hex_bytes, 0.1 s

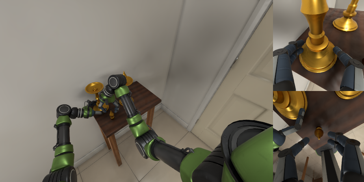R -167 584 462, 0 100 0, 99 0 14, 49, tips 0 -33 145, 12 33 146, -12 32 146. L -269 649 548, 41 46 79, 85 11 -51, 80, tips 0 49 145, 12 -46 147, -12 -49 146. Base. Camera 1478, 0 67 74, 100 0 0

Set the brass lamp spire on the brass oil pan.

7FF8028658008008009C88008008008008008008008008008008008008008008005FF800800800800800800800800800800800800
